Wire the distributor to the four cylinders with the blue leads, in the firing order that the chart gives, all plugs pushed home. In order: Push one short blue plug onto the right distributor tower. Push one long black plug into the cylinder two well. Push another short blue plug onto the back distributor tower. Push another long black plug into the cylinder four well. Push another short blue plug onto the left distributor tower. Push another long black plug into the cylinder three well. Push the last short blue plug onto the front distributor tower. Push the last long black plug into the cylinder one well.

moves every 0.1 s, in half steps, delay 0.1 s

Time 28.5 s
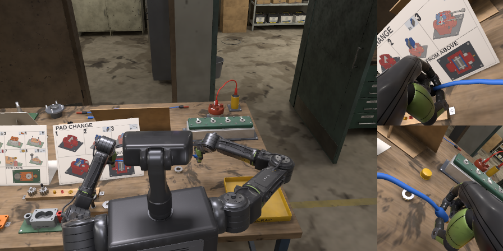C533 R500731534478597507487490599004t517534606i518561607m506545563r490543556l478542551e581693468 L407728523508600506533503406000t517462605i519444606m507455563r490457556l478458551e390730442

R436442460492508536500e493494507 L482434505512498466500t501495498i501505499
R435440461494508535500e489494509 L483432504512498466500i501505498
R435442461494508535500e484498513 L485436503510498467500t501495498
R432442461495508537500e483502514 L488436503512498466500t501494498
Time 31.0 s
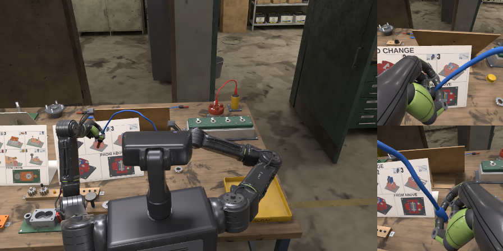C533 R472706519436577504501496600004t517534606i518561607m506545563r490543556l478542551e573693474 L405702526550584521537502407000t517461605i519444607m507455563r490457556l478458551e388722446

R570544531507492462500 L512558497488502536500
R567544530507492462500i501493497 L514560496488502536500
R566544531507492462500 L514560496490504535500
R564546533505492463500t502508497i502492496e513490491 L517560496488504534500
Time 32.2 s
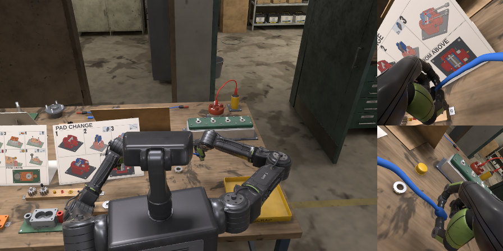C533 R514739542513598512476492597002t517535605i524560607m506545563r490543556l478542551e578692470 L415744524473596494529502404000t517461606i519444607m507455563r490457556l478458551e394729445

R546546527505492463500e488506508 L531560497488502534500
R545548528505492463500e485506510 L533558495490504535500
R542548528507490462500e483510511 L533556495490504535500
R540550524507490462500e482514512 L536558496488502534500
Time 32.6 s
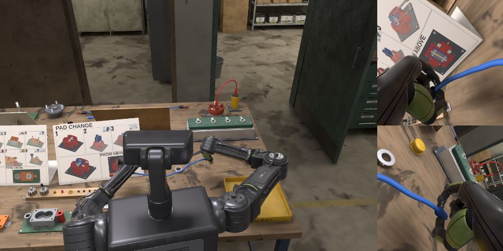C533 R524749548536592516469496595002t517536605i524560607m506545563r490543556l478542551e576694472 L421756523451587488526501403000t517461606i519444607m507455563r490457556l478458551e403729448

R540548524508492464500 L537554495490502533500
R533548522507494470500t504510496i497488493 L532552494492502529500
R526546514504494476500t504511495i497487492 L523550495492502522500
R517546508503496486500t504510496i497488493 L511548495494502513500e528496506
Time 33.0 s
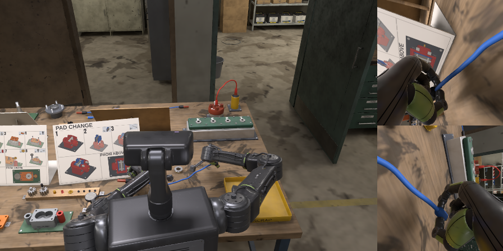C533 R533761554556580522463500593003t518535605i521560607m506545563r490543556l478542551e572698474 L428769523433572482525499403000t517461606i519444607m507455563r490457556l478458551e415730449

R511542502503498493500t503509496i498489493 L500542496499500506500e509492506
R504532500t502505499i499494497l500500499 L495532496501500502500t501494497i501506497e502494503
R502520499i501495497 L495524496e501498502
R501510497t500506498 Li501505498e501498502
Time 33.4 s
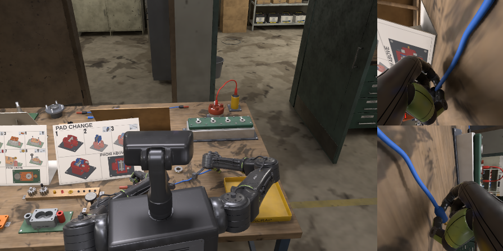C533 R534767554557579523463500593004t520534607i518560607m506545563r490543556l478542550e570701474 L427775522431571483524500403000t517461605i519444607m507455563r490457556l478458551e415730450

Rl501500500 L498500497
hold
hold
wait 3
R496494498
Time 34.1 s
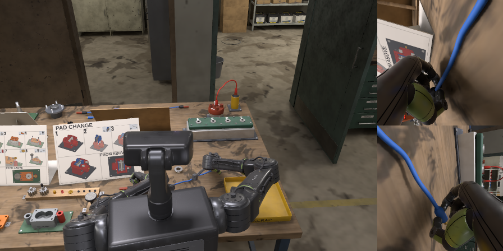C533 R534768554557579523463500593004t520534607i518561607m506545563r490543556l478542550e570701474 L427775522432571483524500403000t517461606i520444607m507455563r490457556l478458551e415730450

hold
hold
Rt499506497
hold
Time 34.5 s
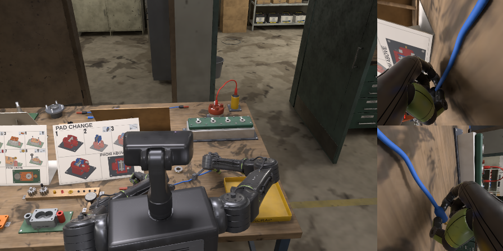C533 R534767554557579523463500593004t520534607i518561607m506545563r490543556l478542550e570701474 L427775522432571483524500403000t517461606i520444607m507455563r490457556l478458551e415730450

Lt501497500i500503500m500500501r500501501
Lt499509508i498492506m500501505r500502503l500500502
Lt498522511i496477511m500501509r500501505l501503505
Lt496528511i496472510m500499508r500501506l501503507
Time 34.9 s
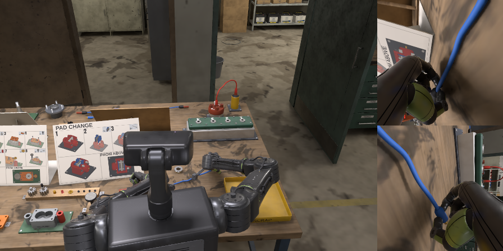C533 R534767554557579523463500593004t519534606i518561607m506545563r490543556l478542550e570701474 L427775523431571483524500403017t515475615i516429617m507456570r490458560l478460555e415730450

Lt499522506i498479505m500500506
Lt499519503l500500504
L498498497t500513501i500495501r500500502
L498488497t501510500i500496501r500500502
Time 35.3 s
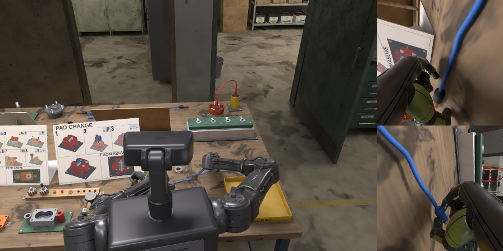C533 R534767554557579523463500593004t519534606i518561607m506545563r490543556l478542550e570701474 L428775522431571483524500403046t512496619i515415619m507456574r490459563l478461559e415729450

L496472498t500503500r500500502
L499458498t502496500
L499456498t502493500i500501500r500501501
L500464496
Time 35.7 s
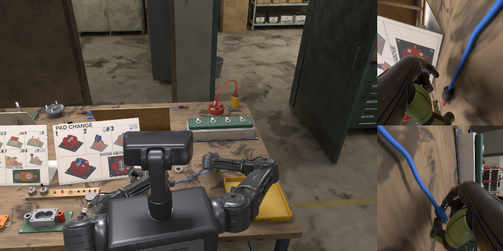C533 R534767554557579523463500593004t519534606i518561607m506545563r490543556l478542550e570701474 L427768523432571483524500403046t514495619i515412620m507456574r490459565l478461560e413728451

L498476497
hold
hold
hold
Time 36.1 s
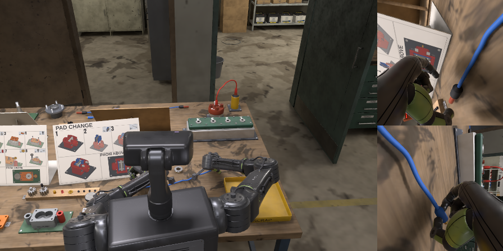C533 R534767554557579523463500593004t519534606i518561607m506545563r490543556l478542550e570701474 L427765522432571483524500403043t515493619i515413620m507456574r490460566l478461560e413727452

Rt499506497i501494498
Lt500493493i501512488
Lt501488487
Lt501490489i501509491
Lt501492494i501506497
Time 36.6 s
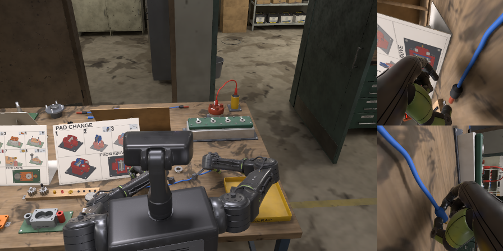C533 R534767554557579523463500593004t518534606i518561607m506545563r490543556l478542550e570701474 L427765522432571483524500403026t516482608i516425608m507456574r490460566l478461560e413727452

Lt500498498i500501499
Lt500497499i501504499m500500499r500500499l501500499
Li500502500m500500501r500500501l501500500
Lt501498500m500500501r500500501
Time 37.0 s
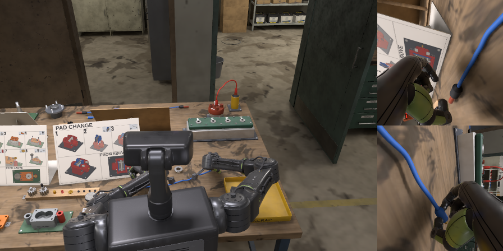C533 R534767554557579523463500593004t518534606i518561607m506545563r490543556l478542550e570701474 L427765522432571483524500403020t516478606i517429607m507456573r490460565l479461559e413727452

Lt501498500i501504499m499500500r501500500l500500499
Lt501493498i502508497m500500497r500500497l500500497
L498500497t500500501i500499500m499500500r500499500l500501500
L494508494t500502501m500500501r500500501l500500501
